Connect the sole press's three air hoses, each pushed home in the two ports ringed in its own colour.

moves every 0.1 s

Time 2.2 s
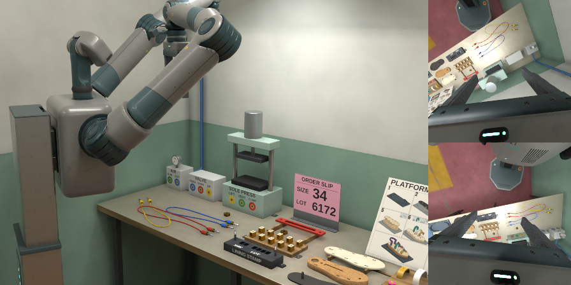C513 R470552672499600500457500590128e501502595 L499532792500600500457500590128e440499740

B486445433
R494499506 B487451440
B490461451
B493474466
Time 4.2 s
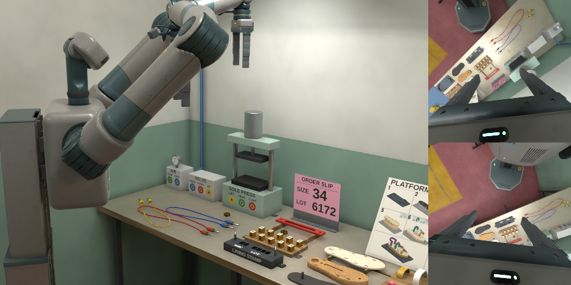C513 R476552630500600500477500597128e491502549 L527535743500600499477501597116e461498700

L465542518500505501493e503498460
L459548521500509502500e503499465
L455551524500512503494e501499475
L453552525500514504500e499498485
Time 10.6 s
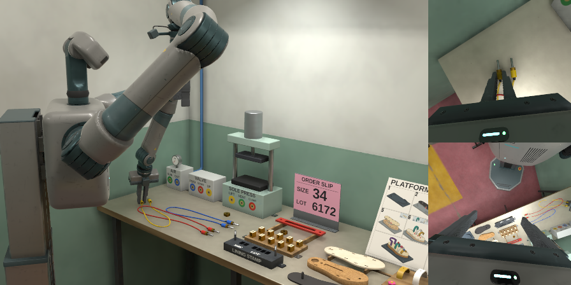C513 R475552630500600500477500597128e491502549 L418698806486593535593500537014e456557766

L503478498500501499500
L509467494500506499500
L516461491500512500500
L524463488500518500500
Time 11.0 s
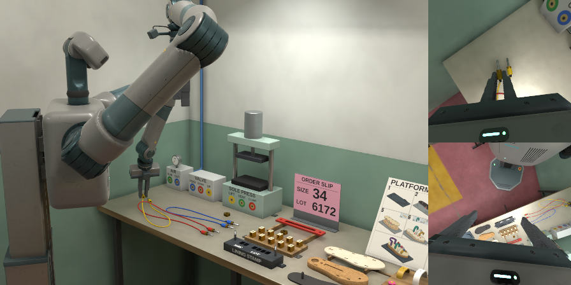C513 R475552630500600500477500597128e491502549 L421688805489593536595500531016e455549764

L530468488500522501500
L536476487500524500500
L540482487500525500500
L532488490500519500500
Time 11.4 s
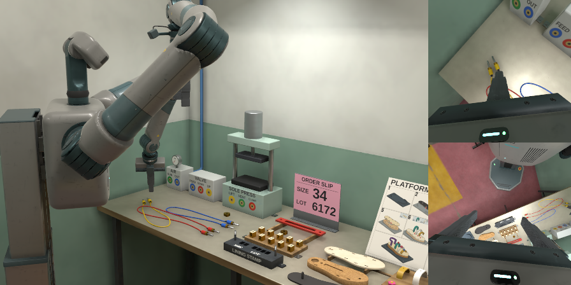C513 R476552630500600500477500597128e491502549 L432681801498593537600500506000e459540758

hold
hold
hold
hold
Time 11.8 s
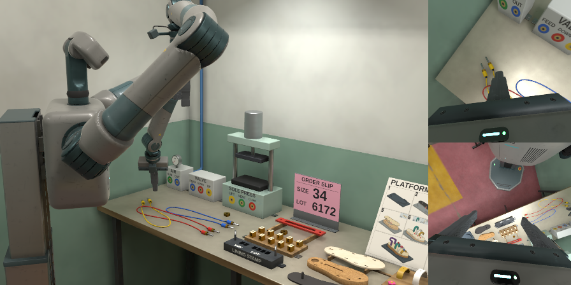C513 R476552630500600500477500597128e491502549 L435680800500593537600500500000e461539755

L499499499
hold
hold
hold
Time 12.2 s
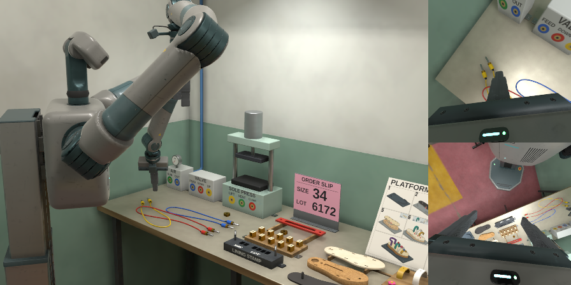C513 R475552630500600500477500597128e491502549 L435680800500593537600500499000e461539755

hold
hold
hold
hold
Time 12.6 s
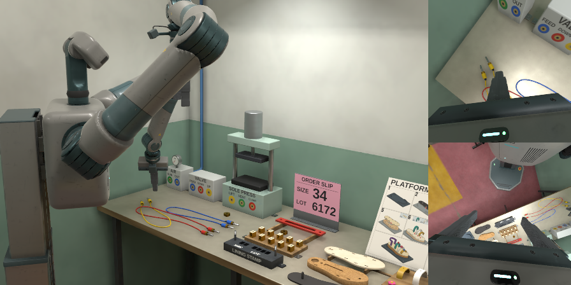C513 R475552630500600500477500597128e491502549 L435680800500593537600500499000e461539755

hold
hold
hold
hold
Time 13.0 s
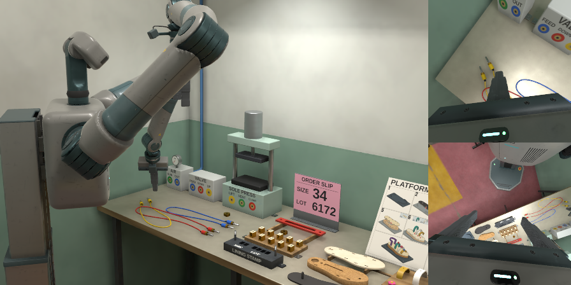C513 R475552630500600500477500597128e491502549 L435680800500593537600500499000e461539755

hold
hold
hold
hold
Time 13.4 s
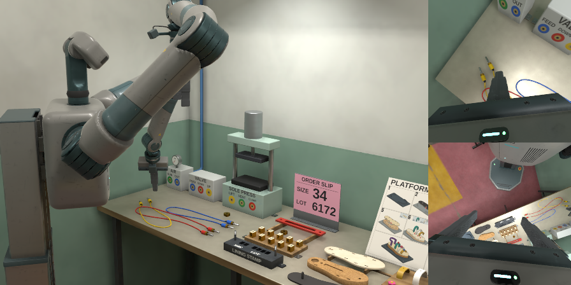C513 R475552630500600500477500597128e491502549 L435680800500593537600500499000e461539755

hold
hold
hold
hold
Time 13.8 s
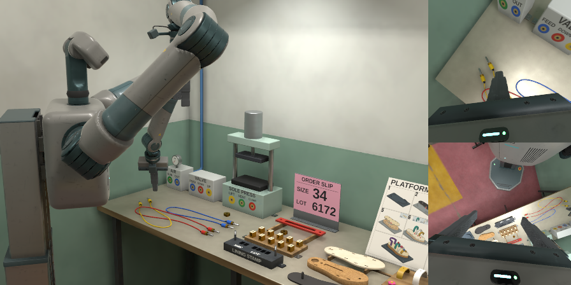C513 R475552630500600500477500597128e491502549 L435680800500593537600500499000e461539755

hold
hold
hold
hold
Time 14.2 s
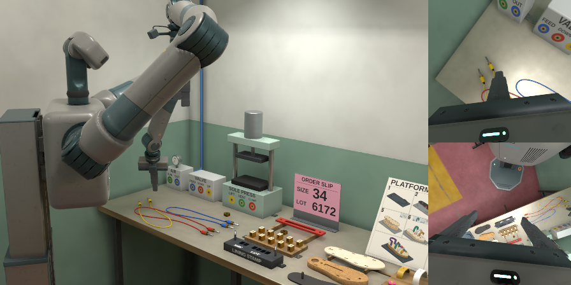C513 R475552630500600500477500597128e491502549 L435680800500593537600500499000e461539755

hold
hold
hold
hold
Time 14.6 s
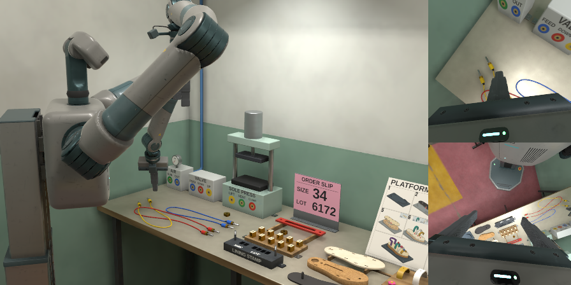C513 R475552630500600500477500597128e491502549 L435680800500593537600500499000e461539755

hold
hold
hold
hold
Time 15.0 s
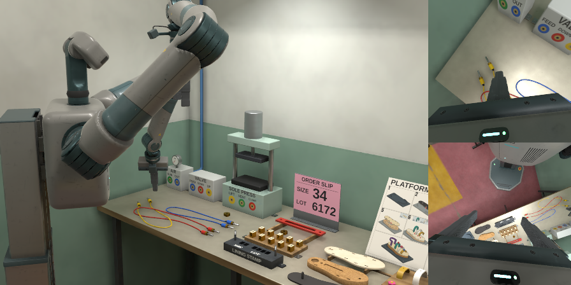C513 R475552630500600500477500597128e491502549 L435680800500593537600500499000e461539755

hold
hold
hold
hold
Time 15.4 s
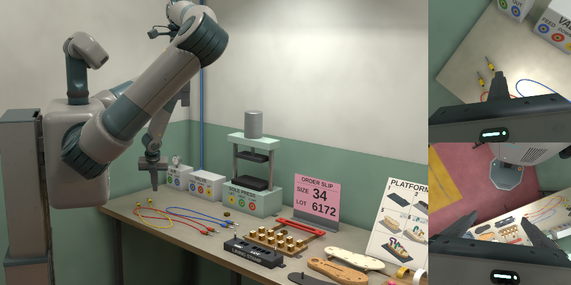C513 R475552630500600500477500597128e491502549 L435680800500593537600500499000e461539755

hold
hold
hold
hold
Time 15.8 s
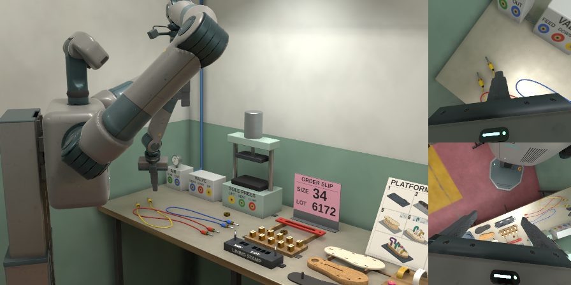C513 R475552630500600500477500597128e491502549 L435680800500593537600500499000e461539755

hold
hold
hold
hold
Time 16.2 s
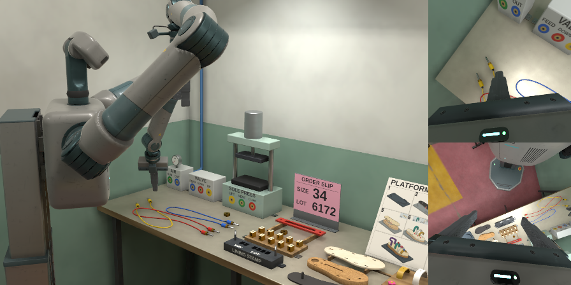C513 R475552630500600500477500597128e491502549 L435680800500593537600500499000e461539755

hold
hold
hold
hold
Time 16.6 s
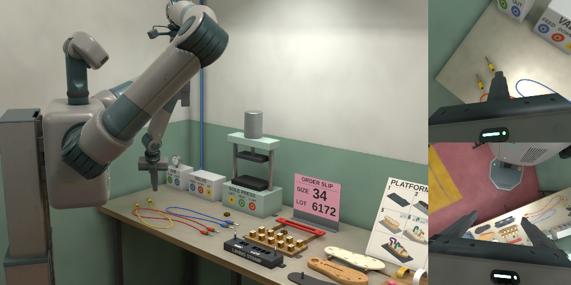C513 R475552630500600500477500597128e491502549 L435680800500593537600500499000e461539755

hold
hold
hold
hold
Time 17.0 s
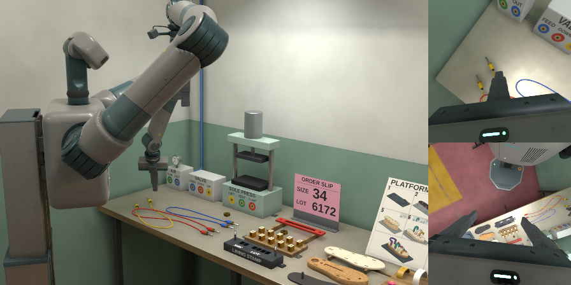C513 R475552630500600500477500597128e491502549 L435680800500593537600500499000e461539755

L494488495500498500529
L485480490500496500500
L469484484500490500500
L455497481500485500500
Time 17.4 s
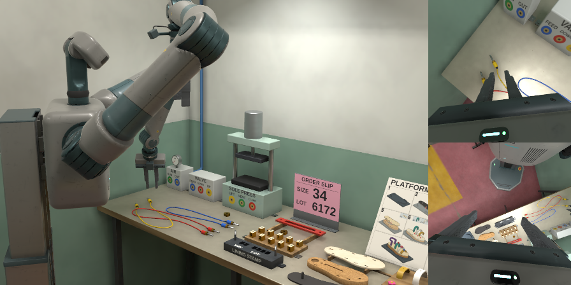C513 R476552630500600500477500597128e491502549 L430676797498593537600500505029e459535755

L449515483500482500500
L453528488500482500500
L465533493500486500500
L477532496500490500500
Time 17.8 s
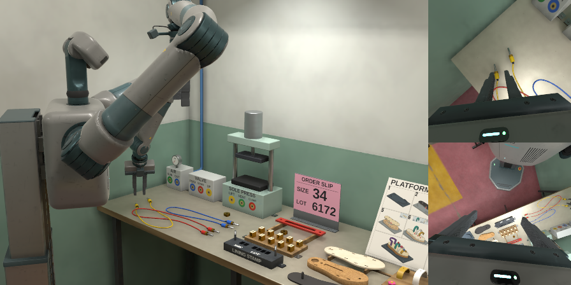C513 R475552630500600500477500597128e491502549 L417684794492593536597500522029e457543761

L488523498
L493513498501497500500
hold
hold
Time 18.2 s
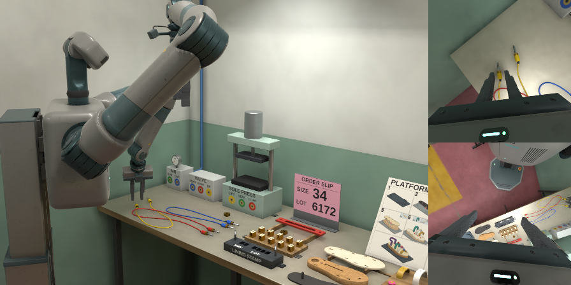C513 R475552630500600500477500597128e491502549 L415689794490593536597500526029e458550763

hold
hold
L499509499500499500500
L498518499500498500500
L498524498e508527501
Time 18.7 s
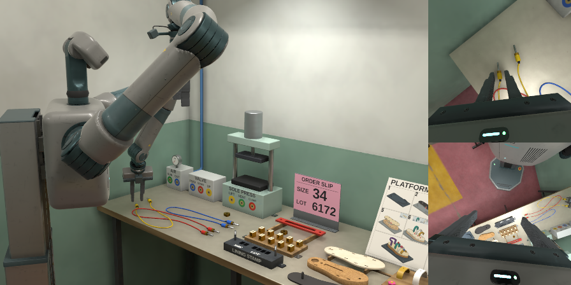C513 R475552630500600500477500597128e491502549 L415690794490593536596500527029e458553763

L499523499e514531495
L499516499e514525493
L500509498e510516494
L500504498e506509496
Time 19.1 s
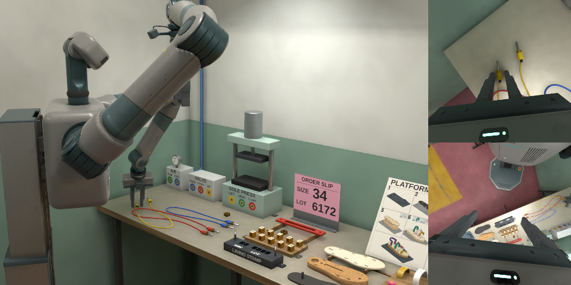C513 R476552630500600500477500597128e491502549 L415697794489593536596500528029e461560762

Le503503498
hold
L499499499500500500471
hold
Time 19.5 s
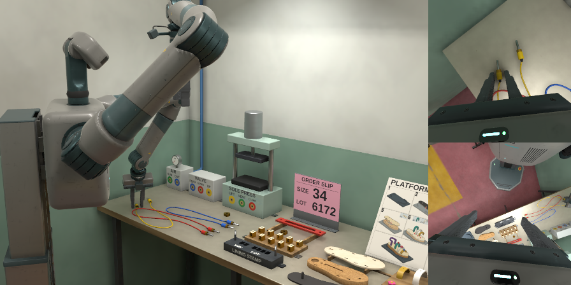C513 R475552630500600500477500597128e491502549 L415698794490593536596500528027e462561762

hold
hold
L500497499
L501488499
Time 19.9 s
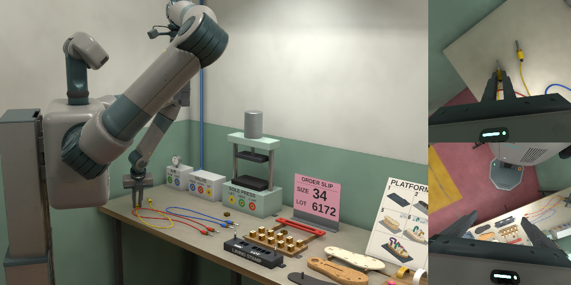C513 R475552630500600500477500597128e491502549 L415698793489593536596500528014e462561762

L503476499500501500500
L511464497500506500500
L520458496500512500500
L530460494500519500500
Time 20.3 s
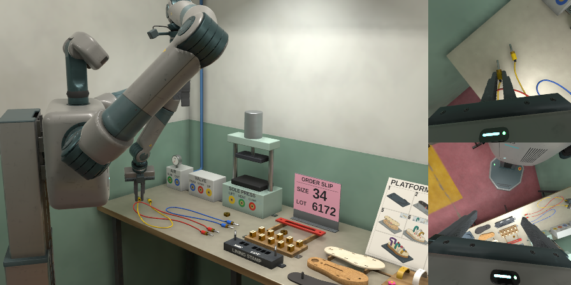C513 R475552630500600500477500597128e491502549 L418688793492593537598500521014e462552760

L539467495500523500500e515469472
L546475496500525500500
L552482497500526500500
L557487499500526500500
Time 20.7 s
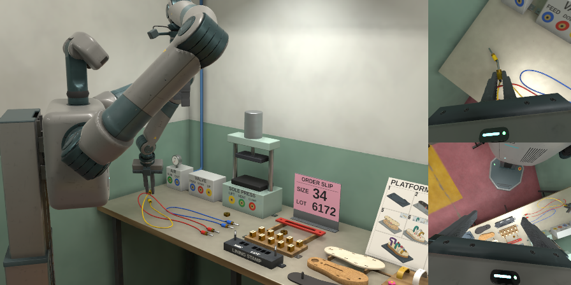C513 R476552630500600500477500597128e491502549 L433680792502593537600500495014e466543751

L560492500500526499500
L562496502500526499500
L563499504500527499500
L565501507501527499500
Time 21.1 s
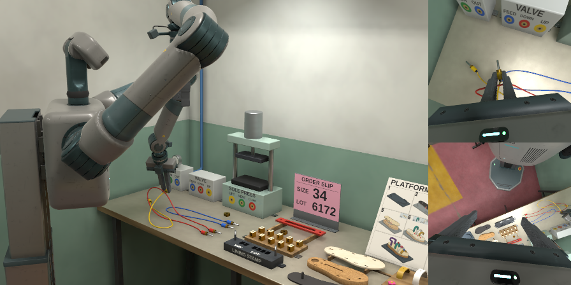C513 R475552630500600500477500597128e491502549 L449679793511593536596500471014e470540745

L565504509501527499500
L563507512501526500500e507509496
L562510515500526500500e509516497
L557513518500523500500e511523497
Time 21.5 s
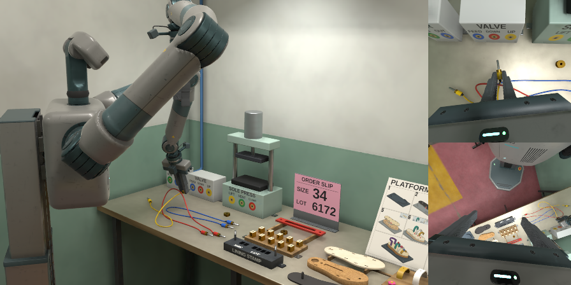C513 R475552630500600500477500597128e491502549 L469682796521593531584500445014e472542744

L552515520500520499500e511528499
L542516519500514499500e511528498
L531514517e509528500
L520510512e509521496
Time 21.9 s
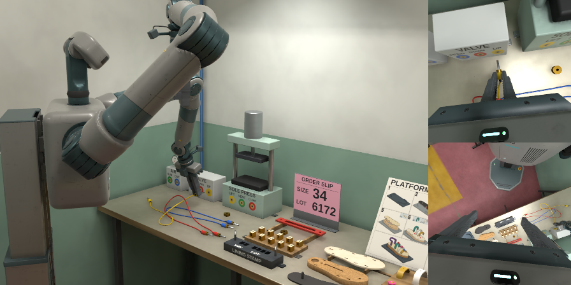C513 R476552630500600500477500597128e491502549 L485687803526593527572499431014e475550743

L511505507e508516495
Le506510495
hold
hold
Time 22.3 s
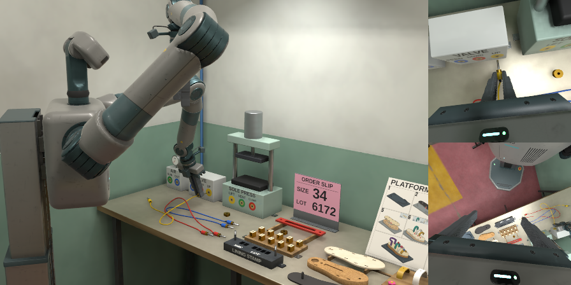C513 R475552630500600500477500597128e491502549 L487688804527593527572499430014e477553742

L499499499
hold
hold
L501500501502500499500
L505500503504500497500e512515486
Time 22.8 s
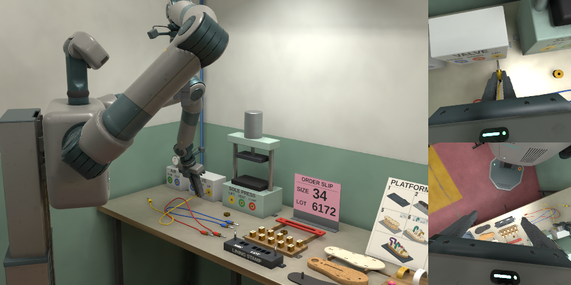C513 R475552630500600500477500597128e491502549 L487689804527592527572500430014e477554742

L508500507504501497500e514520484
L512499510e514520483
L513498513e511520487
L514498514501500499500e509519490
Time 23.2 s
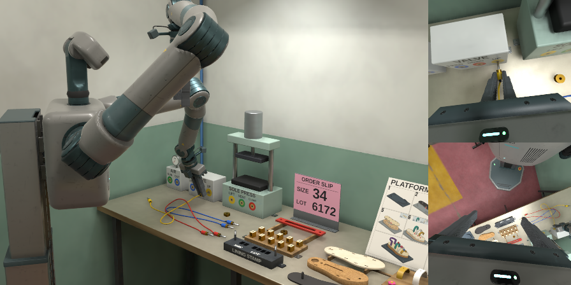C513 R475552630500600500477500597128e491502549 L490689808529591529571500430014e481559737

L514499514e507517492
L512499512e505515495
L513499513e504514496
L513499513e504515496
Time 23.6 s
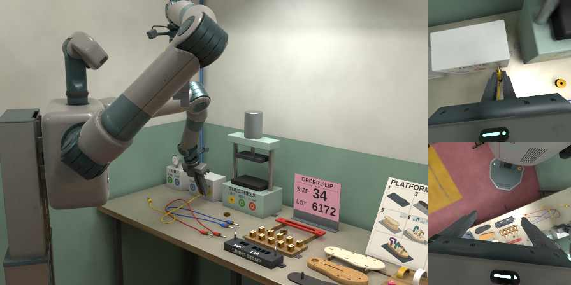C513 R475552630500600500477500597128e491502549 L492689810529591529571500430014e482563735

L515500515e504516496
L516500516e504515495
L515499515e504515495
L512499512e504513494
